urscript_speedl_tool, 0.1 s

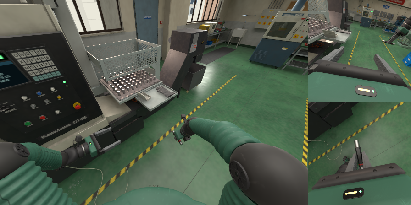R 162 647 356, -11 96 27, 93 0 38, 19. L -255 594 339, 70 28 65, 67 3 -74, 110. Base. Head 0 42. Camera 827, 0 67 74, 100 0 0

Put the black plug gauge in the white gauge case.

speedl(in_tool([0.000, 0.000, 0.000, 0.00, 0.00, 0.00]), a=5) # right
rq_move(255) # right
speedl(in_tool([0.000, 0.000, 0.000, 0.00, 0.00, 0.00]), a=5) # left
rq_move(0) # left
set_base([0.219, -0.150, 0.36])
set_head([0.00, 0.00])
